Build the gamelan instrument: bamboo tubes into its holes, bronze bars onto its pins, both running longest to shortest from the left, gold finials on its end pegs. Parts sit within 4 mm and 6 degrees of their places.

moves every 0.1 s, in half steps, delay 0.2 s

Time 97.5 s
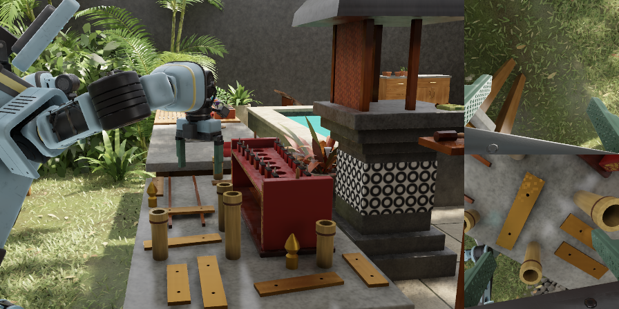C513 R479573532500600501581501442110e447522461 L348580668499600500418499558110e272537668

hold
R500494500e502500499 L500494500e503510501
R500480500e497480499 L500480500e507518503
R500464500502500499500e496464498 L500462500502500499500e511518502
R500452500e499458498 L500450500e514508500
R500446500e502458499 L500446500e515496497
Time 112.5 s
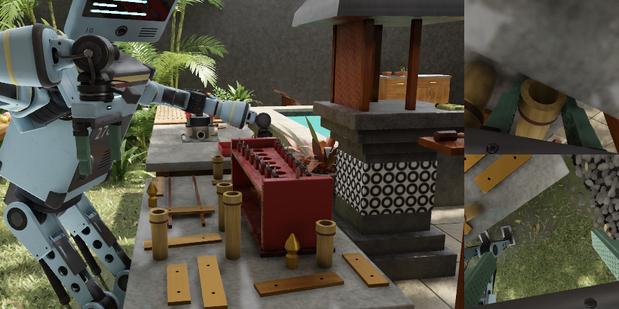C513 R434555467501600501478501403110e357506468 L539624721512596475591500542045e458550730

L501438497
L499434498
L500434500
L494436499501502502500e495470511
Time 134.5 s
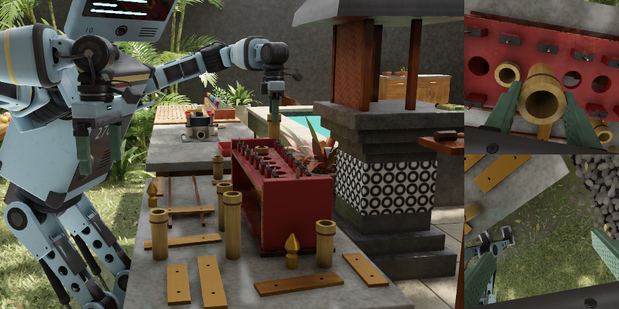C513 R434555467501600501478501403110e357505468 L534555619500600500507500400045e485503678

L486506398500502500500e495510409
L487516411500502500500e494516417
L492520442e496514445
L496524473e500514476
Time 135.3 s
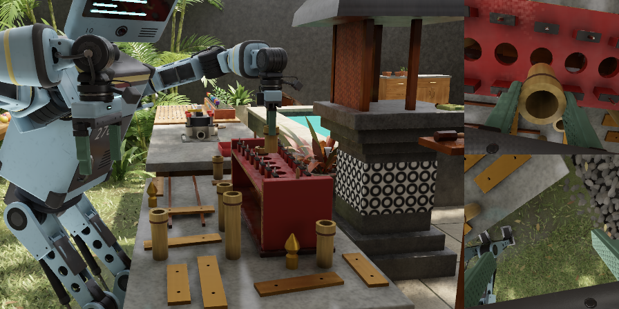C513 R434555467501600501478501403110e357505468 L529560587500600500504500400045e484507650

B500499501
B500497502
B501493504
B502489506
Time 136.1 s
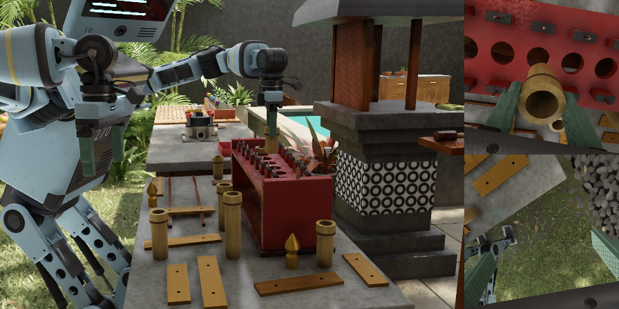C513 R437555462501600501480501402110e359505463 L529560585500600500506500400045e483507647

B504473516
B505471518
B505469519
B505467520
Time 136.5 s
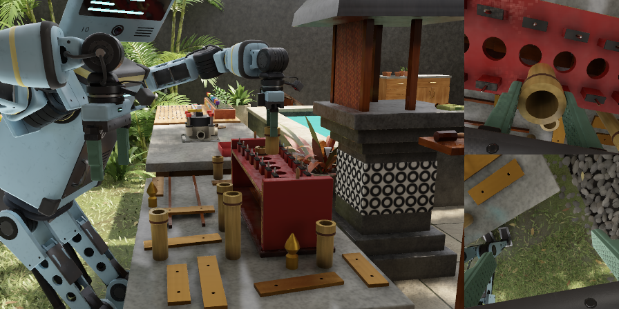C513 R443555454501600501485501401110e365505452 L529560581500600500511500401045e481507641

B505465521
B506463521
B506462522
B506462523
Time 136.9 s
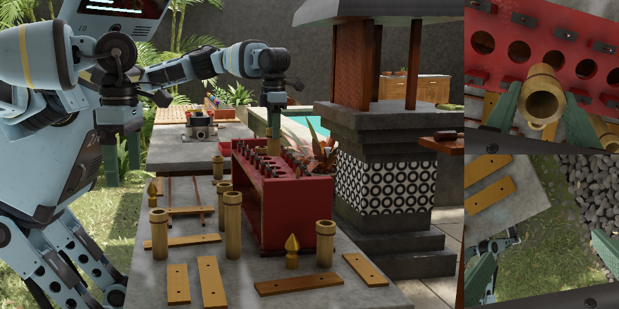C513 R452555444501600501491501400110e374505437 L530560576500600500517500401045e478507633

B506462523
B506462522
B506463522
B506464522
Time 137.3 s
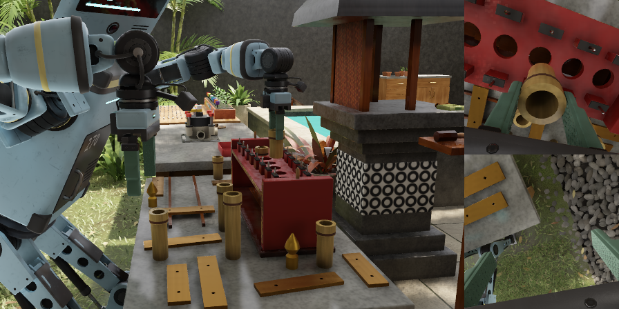C513 R463555432500600501498501400110e385505420 L531560569500600500524500403045e475507623

B505465521
B505466520
B505468519
B505471518
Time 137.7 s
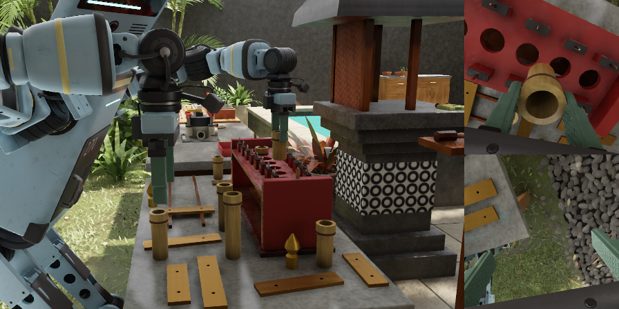C513 R472555423500600501504501400110e397505405 L533560564500600500530500404045e473507613

B504473516
B503476515
B503479513
B503482511
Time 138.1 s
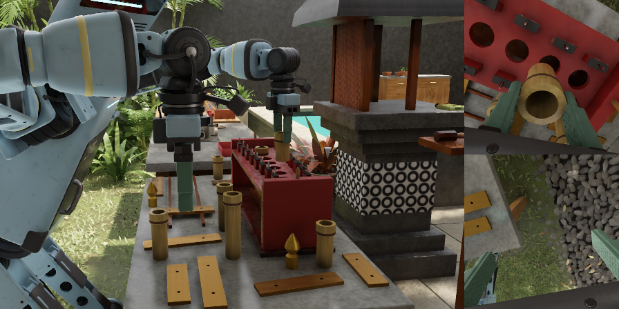C513 R483555415500600501510501400110e408505393 L534560559500600500535500406045e472507605

B502485509
B502488507
B501492504
B500496502
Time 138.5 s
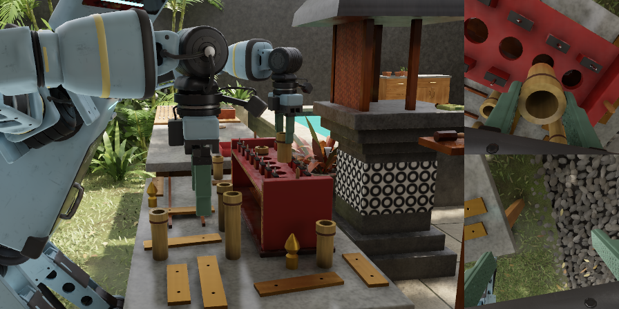C513 R488555411500600501513501401110e414505386 L535560556500600500538500408045e472507600

hold
hold
hold
hold
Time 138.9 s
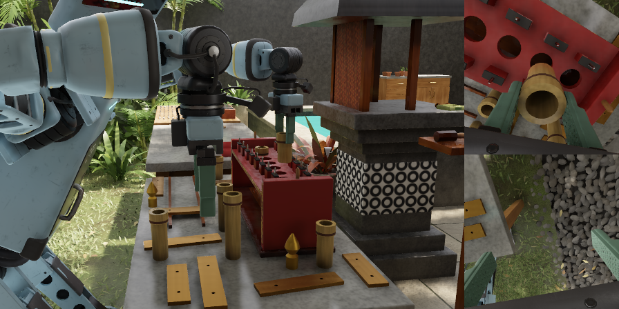C513 R489555410500600501513501401110e416505384 L535560556500600500539500408045e471507599

hold
L500514500
L501530502
L501542502
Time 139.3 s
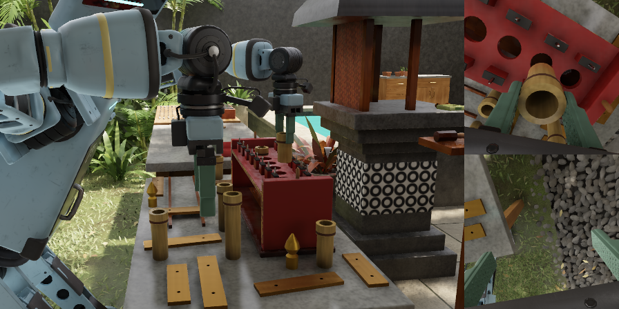C513 R489555410500600501513501401110e416505384 L535560556500600500539500408045e471507599

L503544501
L502538499
L502528499
L500522500
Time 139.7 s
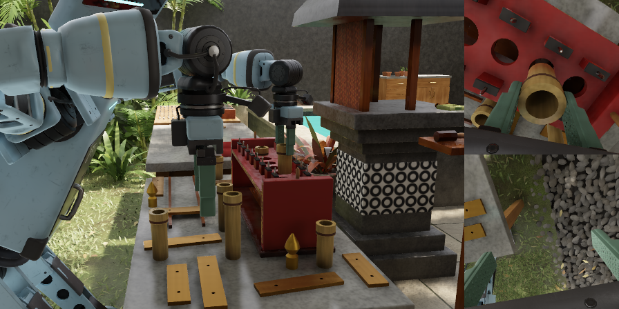C513 R489555410500600501513501401110e416505384 L536569556500600500539500408045e472511600

L500522500
L500530500e503512501
L500540500e504516499
L499546498e503520501
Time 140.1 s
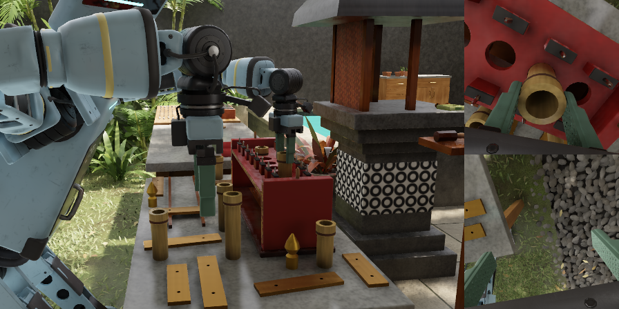C513 R489555410500600501513501401110e416505384 L536574556500600500539500408045e473515600

L500544500e503520501
L500534500e501516502
L500522500e499512503
L500508500e502504499
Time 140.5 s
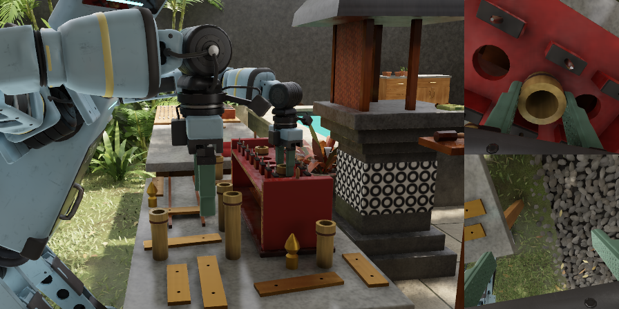C513 R489555410500600501513501401110e416505384 L536584556500600500539500408045e474518600

hold
hold
hold
L500502500498500501510
L500502500498500501508
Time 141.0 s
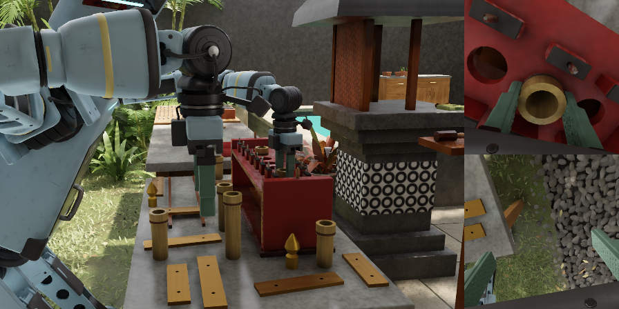C513 R489555410500600501513501401110e416505384 L536586556500600500539500408045e474520600

L500500500500500500500
hold
L500492500
L500480500
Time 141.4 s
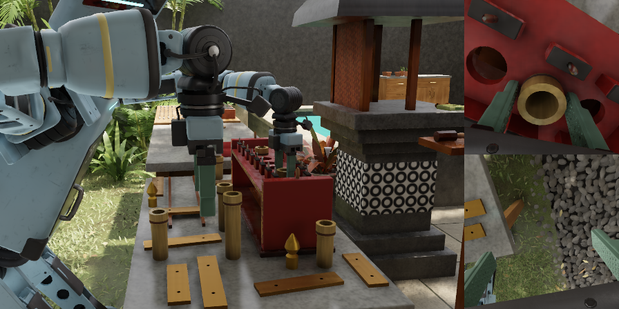C513 R489555410500600501513501401110e416505384 L536586556500600500539500408053e474520600

L500460500
L500438500
L494434495500498500500
L483448483500496500500e494464499
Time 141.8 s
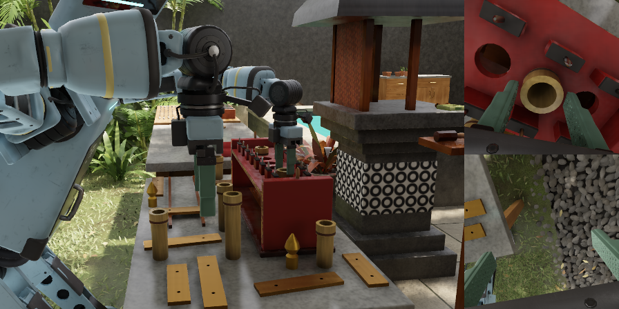C513 R489555410500600501513501401110e416505384 L536580556500600500539500408053e473518601

L466470465500494500500e494470499
L448492446500490500500e496480501
L436506435500488500517e496484498
L432510430500486500500e500486486
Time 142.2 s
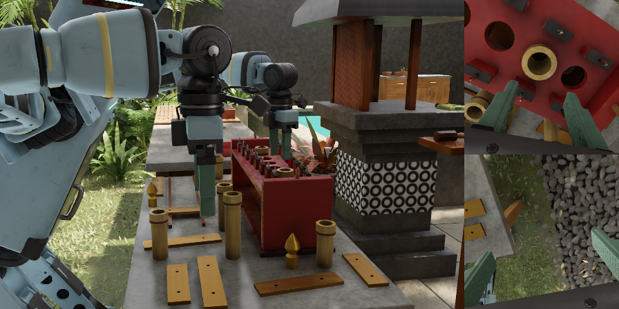C513 R489555410500600501513501401110e416505384 L530570550500600500542500409053e472511601

L430514427499486503500e498486480
L428512428499486503500
L429512430500486500500
L432514430500486500500
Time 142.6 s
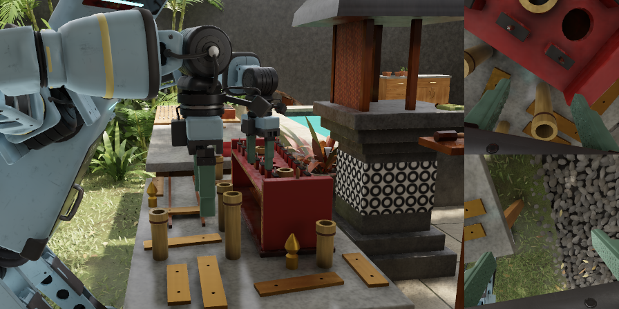C513 R489555410500600501513501401110e416505384 L515572535500600500552500414070e472508598

L441512439500488500500e499492467
L453510453500490500500e498492472
L470512470e499498481
L487516485498498501500e500502490
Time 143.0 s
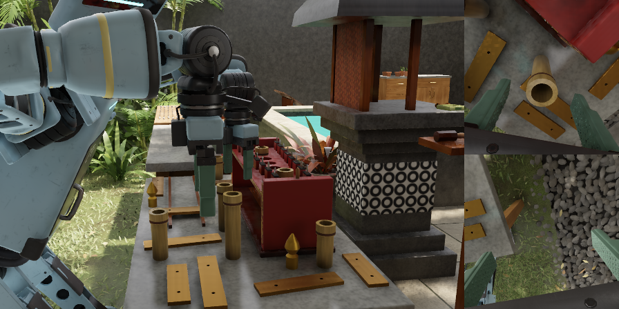C513 R489555410500600501513501401110e416505384 L503575522501600500559500419070e472506591

L497514495e502506496
hold
hold
hold
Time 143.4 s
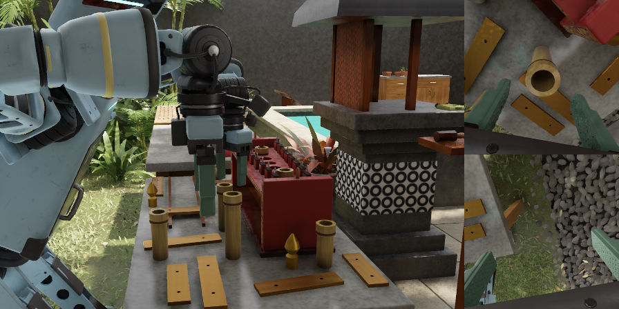C513 R489555410500600501513501401110e416505384 L498578518500600500561500421070e472506588

L503516501
L504532502
L503546501
L502552499
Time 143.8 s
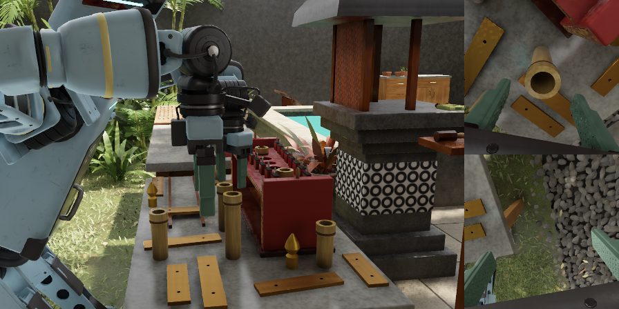C513 R489555410500600501513501401110e416505384 L499580518500600500561500421070e472507588

L500544500
L501528502e503508493
L502512499e500500493
L500504500
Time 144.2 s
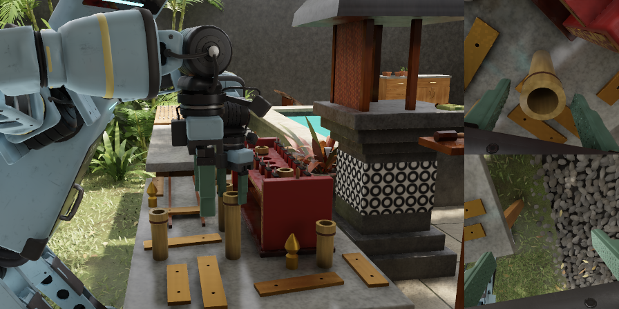C513 R489555410500600501513501401110e416505384 L499590518500600500561500421070e473513587

hold
L500500500500500500460
L500500500500500500460
L500500500500500500460
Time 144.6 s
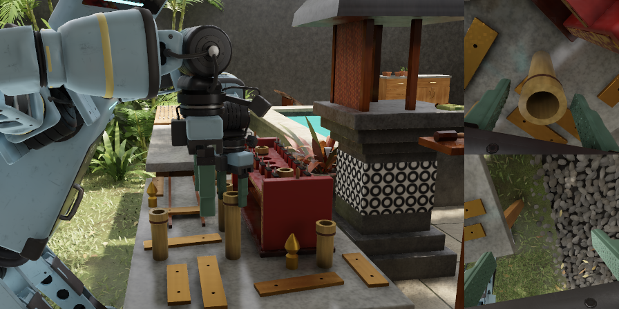C513 R489555410500600501513501401110e416505384 L499591518500600500561500421070e473513587

L500500500500500500460
L500500500500500500490
L500500500500500500490
L500496500500500500490
L501484502
L503468508
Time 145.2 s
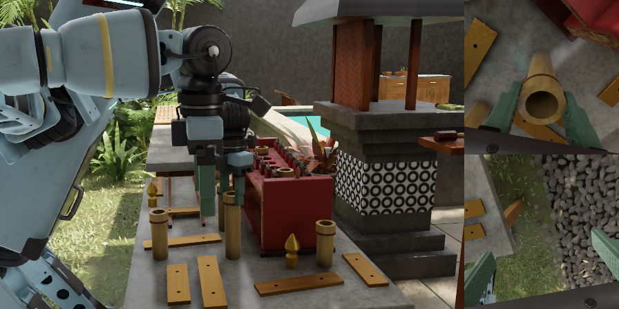C513 R489555410500600501513501401110e416505384 L499591518500600500561500421045e473513587

L504446524
L506426540e488458540
L509416555e484452550
L510414561e480454555
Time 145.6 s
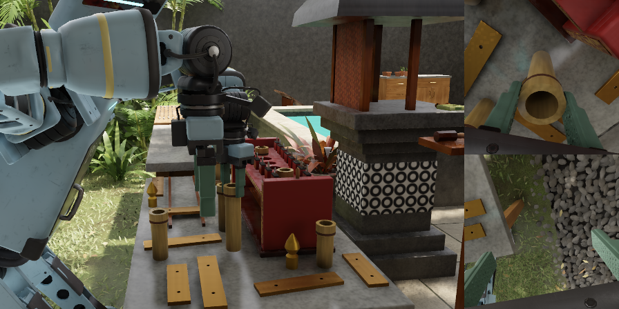C513 R489555410500600501513501401110e416505384 L500584520500600500561500421045e473510590

L511414565e478460556
L510414564e476462550
L510416564e474464547
L511416565e473466545
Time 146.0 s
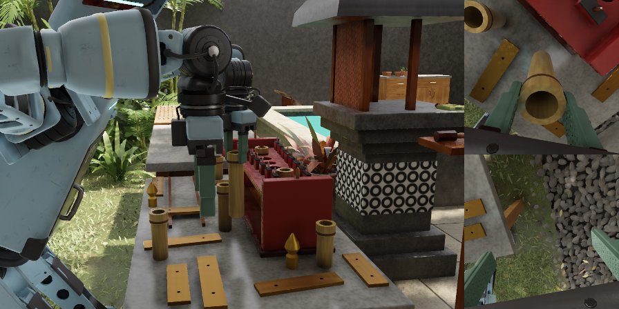C513 R489555410500600501513501401110e416505384 L502565533500600499561499421045e468500602

L513418569e472470544
L514422573e470474545
L514434580e471482547
L516444591e472490551
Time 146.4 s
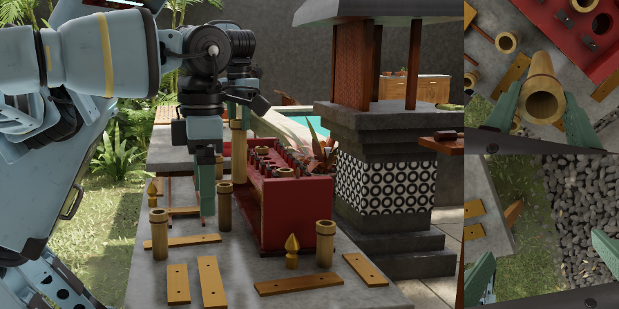C513 R489555410500600501513501401110e416505384 L504547548500600500561499421045e462492613

L517460598e473498553
L519474601e473504553
L520488606e476510550
L520496606e475512549
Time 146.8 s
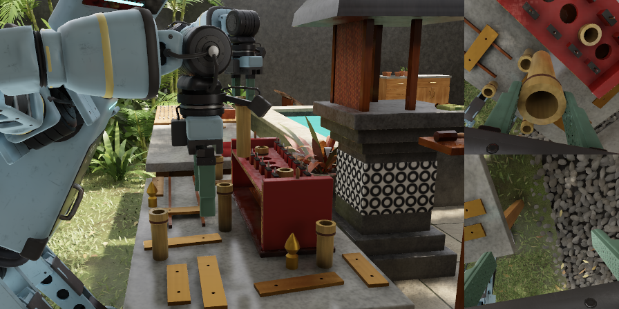C513 R489555410500600501513501401110e416505384 L507534567500600499561499421045e456490624

L520500606e476514546
L520500606502500499500e477514540
L521500607e479516536
L520500606e483518531
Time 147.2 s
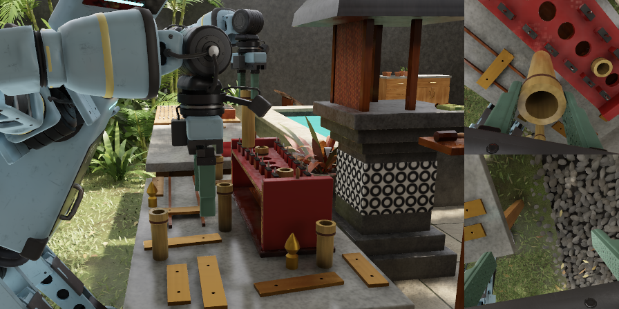C513 R489555410500600501513501401110e416505384 L512533590500600499561500421045e450492635

L520500606e485514525
L520500606e488510518
L520498606e492508513
L518500607
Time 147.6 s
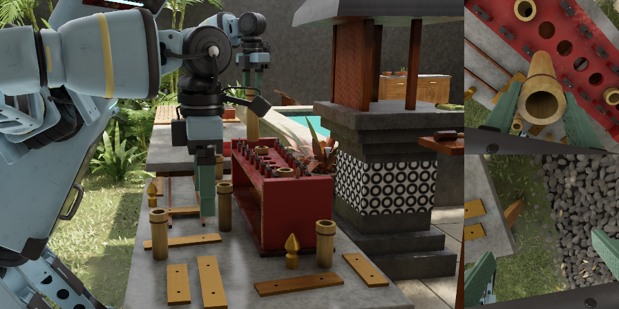C513 R489555410500600501513501401110e416505384 L516533614500600500561500421045e447496642

L518506607
L519514601
L516532583
L512548560
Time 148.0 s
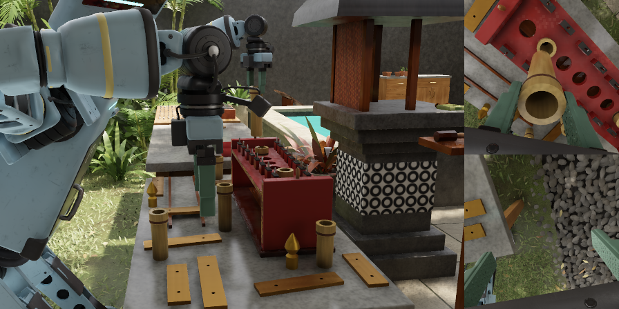C513 R489555410500600501513501401110e416505384 L520533637500600499561500421045e446499644

L507548532
L503538508e494508509
L502520499e493502505
hold
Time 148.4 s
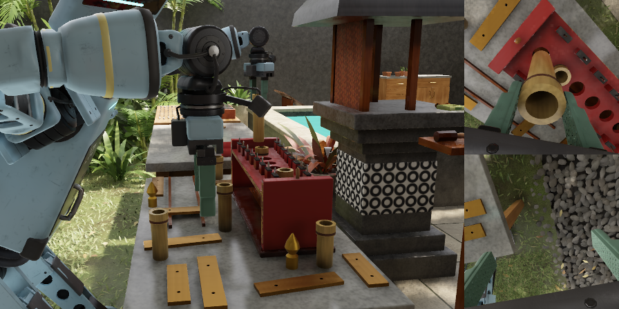C513 R489555410500600501513501401110e416505384 L522542651500600499561500421045e448504645

L500502500
hold
L499502498
L498510497
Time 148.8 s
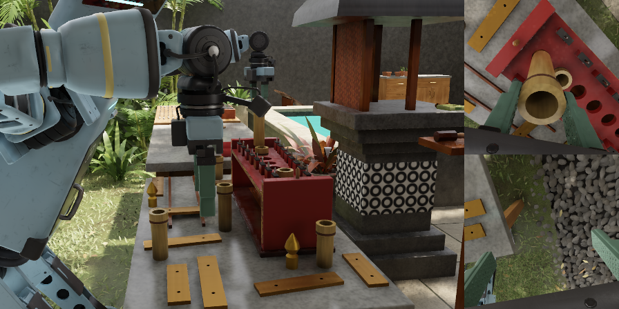C513 R489555410500600501513501401110e416505384 L523545651500600500561500421045e447505646

L496522498
L497524499
L500522500
L499520498
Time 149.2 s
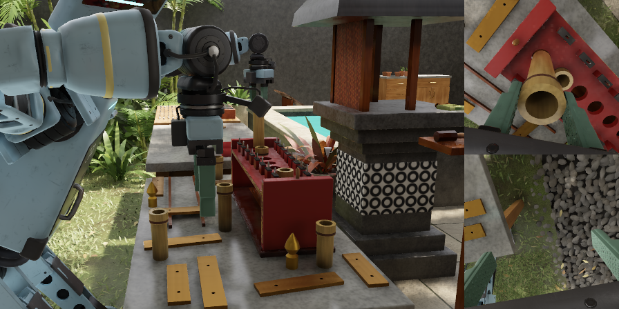C513 R489555410500600501513501401110e416505384 L522547651500600500561500421045e446506647

L499524498
L500538500
L500556500
L501574502e498528511
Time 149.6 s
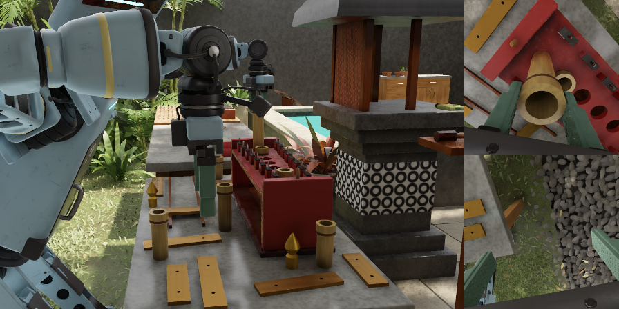C513 R489555410500600501513501401110e416505384 L522552651500600500561500421045e446508649

L500586500e500528510
L499590498
L498586501
L498568501
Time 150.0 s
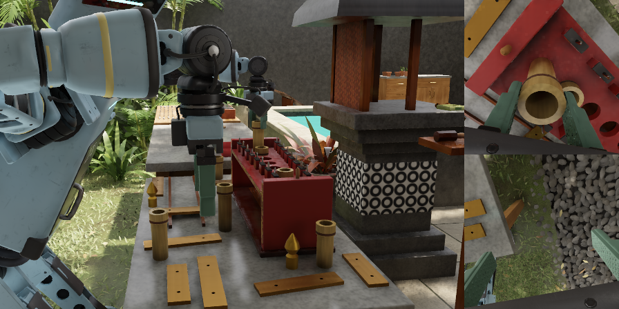C513 R489555410500600501513501401110e416505384 L522565651500600500561500421045e445514651

L500550500
L500532500
L500520500
hold
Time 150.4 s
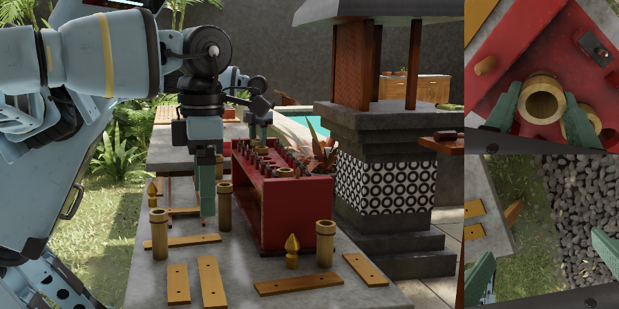C513 R489555410500600501513501401110e416505384 L522584651500600500561500421045e445521652

hold
L500502500498500501510
L500502500498500501508
hold
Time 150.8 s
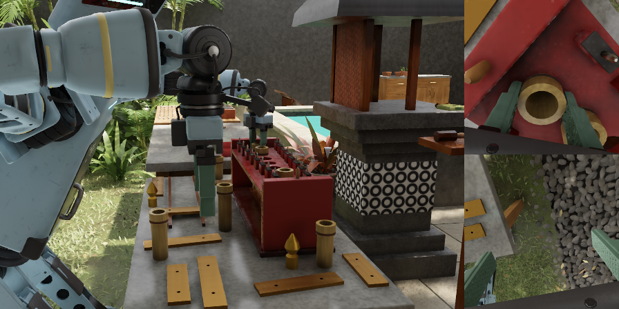C513 R489555410500600501513501401110e416505384 L522586651500600500561500421045e446522652

hold
L500498500
L500486500
L500470500
